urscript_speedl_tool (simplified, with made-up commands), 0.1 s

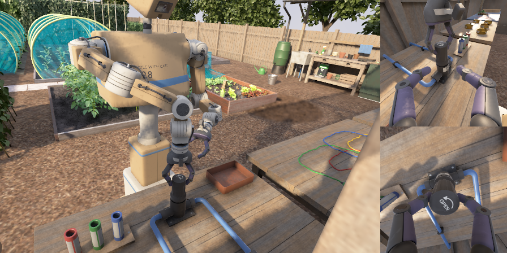R -12 563 659, 0 100 0, 98 0 19, 44, tips 0 -29 145, 0 32 146. L 42 524 805, -37 34 -87, -92 1 39, 52, tips 0 35 146, 0 -34 147. Base. Camera 730, 3 44 90, 100 -6 0

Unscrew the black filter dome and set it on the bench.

right: speedl(in_tool([0.001, 0.006, -0.001, 0.00, 0.02, -2.09]), a=5)
right: rq_move(196)
right: set_thumb([0.000, 0.000, 0.000])
right: set_index([0.000, 0.000, 0.000])
left: speedl(in_tool([0.000, 0.000, 0.000, 0.00, 0.00, 0.00]), a=5)
left: rq_move(149)
left: set_thumb([0.000, 0.000, 0.000])
left: set_index([0.000, 0.000, 0.000])
set_base([0.000, 0.000, 0.00])
